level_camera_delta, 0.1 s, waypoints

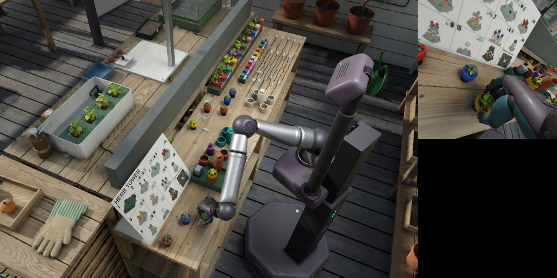R 21 1411 751, 1 100 0, -58 0 81, 40, tips 15 17 124, 24 73 125, 6 72 125, -10 40 62, -21 39 56. Base. Camera 1461, 2 75 66, 100 -3 0

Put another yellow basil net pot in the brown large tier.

R500432519499501501486t501512498i499494499m500495499r500501496l500500497 B500499500
